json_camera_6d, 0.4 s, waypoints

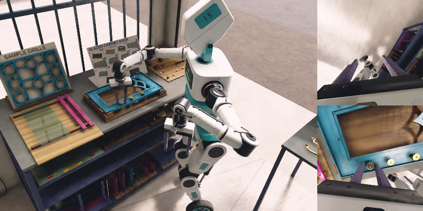R -235 -24 1727, -4 79 61, 95 -17 27, 39. L 85 209 1291, -4 79 61, -96 -19 18, 95. Base. Camera 1123, 4 -79 -61
{"right": {"position": [-0.235, -0.024, 1.727], "rotation": [-0.317, -0.592, 0.741, 0.948, -0.167, 0.272], "gripper": 0.039}, "left": {"position": [0.085, 0.209, 1.291], "rotation": [-0.263, 0.584, -0.768, -0.964, -0.193, 0.183], "gripper": 0.095}, "base": [0.000, 0.000, 0.000]}

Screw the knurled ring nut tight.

{"right": {"position": [-0.235, -0.024, 1.727], "rotation": [-0.597, -0.511, 0.618, 0.801, -0.345, 0.489], "gripper": 0.036}, "left": {"position": [0.085, 0.209, 1.291], "rotation": [-0.263, 0.584, -0.768, -0.964, -0.193, 0.183], "gripper": 0.095}, "base": [0.000, 0.000, 0.000]}
